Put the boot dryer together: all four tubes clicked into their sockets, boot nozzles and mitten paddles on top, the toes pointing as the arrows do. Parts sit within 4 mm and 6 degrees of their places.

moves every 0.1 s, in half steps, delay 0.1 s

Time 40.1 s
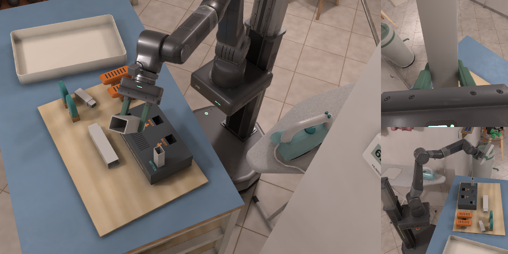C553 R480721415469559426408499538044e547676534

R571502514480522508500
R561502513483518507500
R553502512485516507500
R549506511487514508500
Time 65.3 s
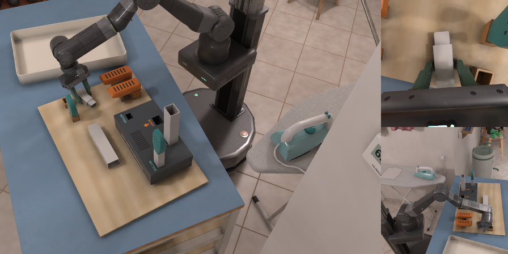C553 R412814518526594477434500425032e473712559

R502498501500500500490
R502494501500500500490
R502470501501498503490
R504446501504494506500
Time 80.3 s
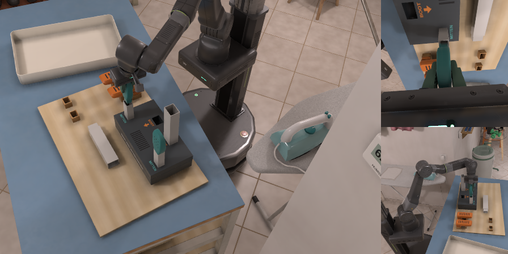C553 R461762486487597521414500448022e521689548

R499510502
R501512503
R501516503
R502520501
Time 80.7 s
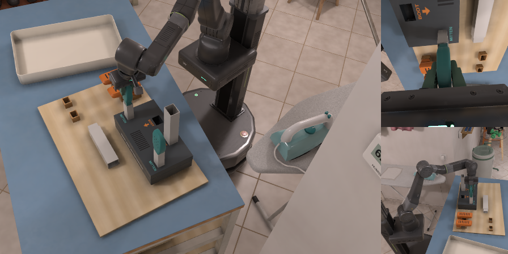C553 R461765486487597522414500448022e521689547

R502522501
R502518501
R502510501
R502504501
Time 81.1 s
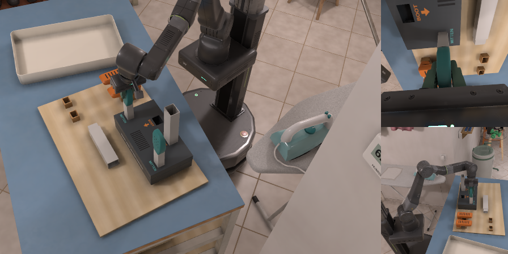C553 R461769486486597522414500448022e521690546

hold
hold
R500502500498500499520
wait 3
R501502503
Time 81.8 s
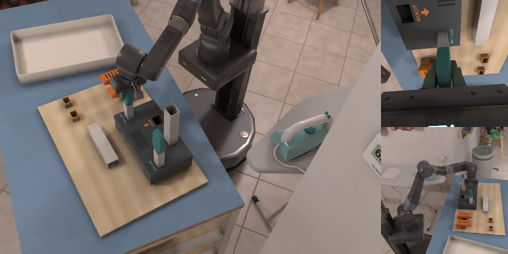C553 R461769486487597522414500448040e520690546

hold
R501480503
R503452497
R504428493
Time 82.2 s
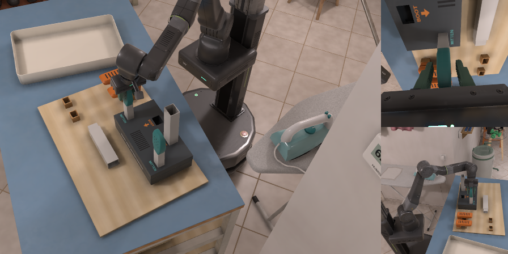C553 R461765485487597521414500448042e521689547

R502414488
R486430472501500503500
R463468449503500503500
R444510434506500502500
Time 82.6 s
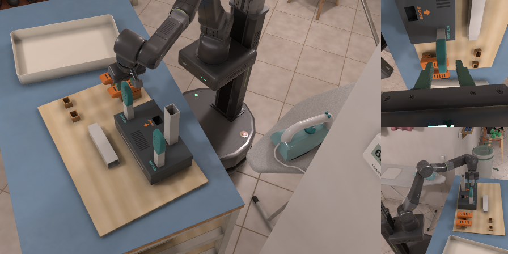C553 R459751480485597522414499448042e519694541

R440536435506500502500
R444552441505500504516
R450564449503500503500
R457576458504500501500
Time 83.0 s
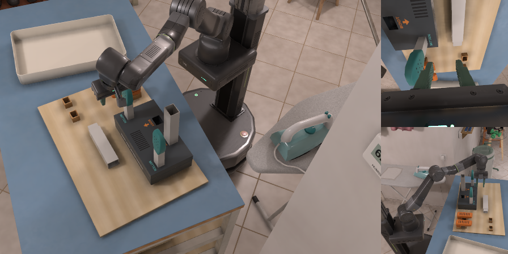C553 R447760466484595526414500448042e509715524

R468584470506500502500
R481592483
R488594492501500503500
R492590497
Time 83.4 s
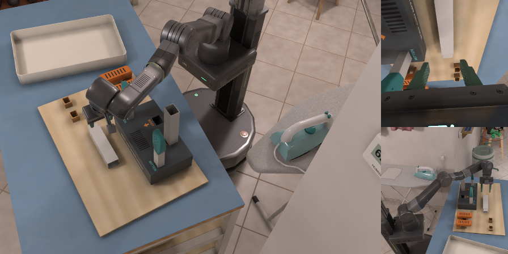C553 R440782459483594529414500449058e504728517

R496588499
R497576503
R496560507
R496538507
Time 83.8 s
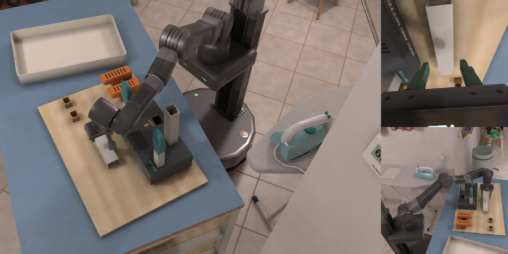C553 R439798459483594529414500448058e504731516

R499516504
hold
hold
R500510506500498500500
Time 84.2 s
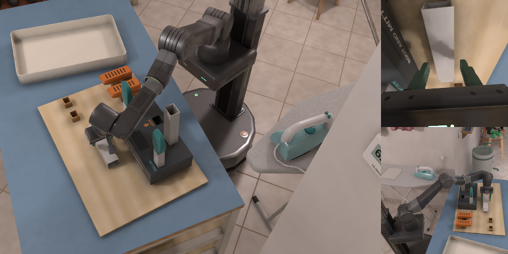C553 R439802460483594529414500448058e503731516

R499522508
R497536509
R497542509
R497538509
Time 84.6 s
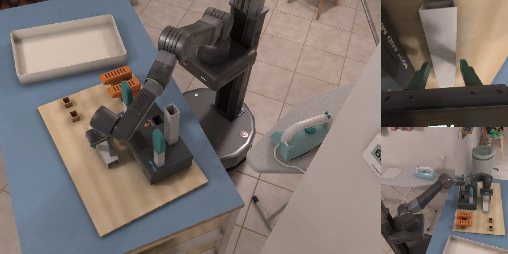C553 R438809461482594529415500448058e503732516

R497524508
R498514506
R499506502
R501502503
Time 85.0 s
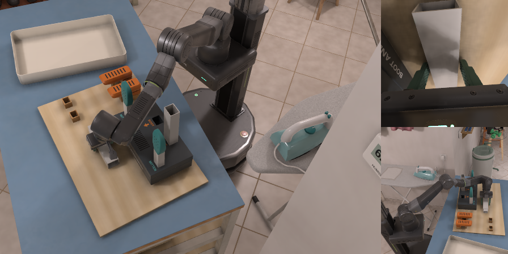C553 R438814462482594529415500448058e502733515

hold
R499498502500500500460
R499498502500500500460
R501498503500500500460
